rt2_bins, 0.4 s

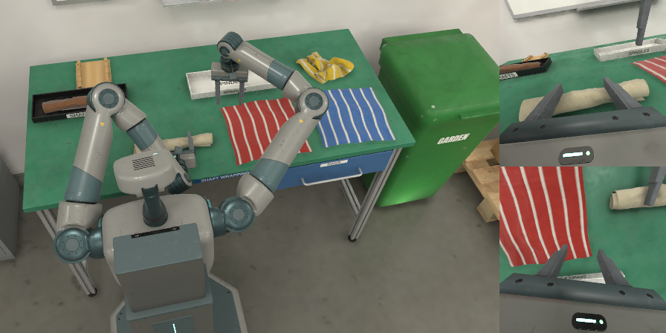R 568 -327 951, 0 0 -100, 26 97 0, 72. L 474 -100 898, 97 -6 -24, -6 -100 0, 99. Base. Camera -653 -50 2195, 58 -18 -80, -23 -97 5

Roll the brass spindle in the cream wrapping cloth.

0 128 128 128 128 128 128 112 131 128 139 128 128 128 58 128 128 128
